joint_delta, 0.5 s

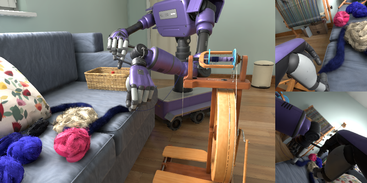R joints 83 3 -83 82 -157 19 -148, 815 384 695, 41 54 -74, 16 75 64, 28, tips 26 44 218, 36 120 219, 4 76 130, -18 70 115, -38 69 104. L joints 39 24 -5 93 -11 -93 81, 880 655 483, 26 -2 -96, -20 -98 -4, 21, tips 29 -48 196, 29 -115 198, 11 -76 130, -17 -70 116, -38 -68 105. Torso joints 180. Camera 1267 1570 885, -41 -86 -29, -90 44 -4

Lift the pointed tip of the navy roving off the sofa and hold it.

R501500500500500502500501t500500500i499500500m500501500r500500499l501500499 L495498500496498509505498t500497500i500502500m500500500r500500500l501500500
